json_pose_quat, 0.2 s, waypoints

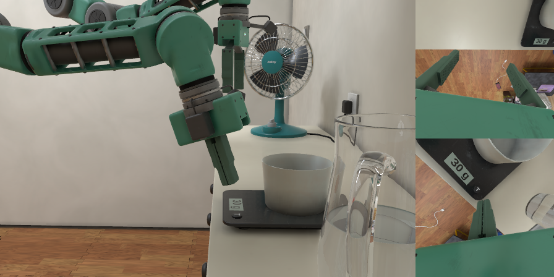R 468 -329 73, 32 -5 -94, 86 -39 32, 0. L 476 -17 214, 0 0 -100, -25 -97 0, 104. Camera 452 -929 267, -4 98 -19, 100 4 0
{"right": {"position": [0.468, -0.329, 0.073], "rotation": [0.111, 0.826, 0.539, 0.124], "gripper": 0.000}, "left": {"position": [0.476, -0.017, 0.214], "rotation": [0.000, -0.992, 0.124, -0.001], "gripper": 0.104}}

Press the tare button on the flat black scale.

{"right": {"position": [0.471, -0.327, 0.064], "rotation": [0.116, 0.827, 0.535, 0.127]}, "left": {"rotation": [0.000, -0.992, 0.124, 0.000]}}
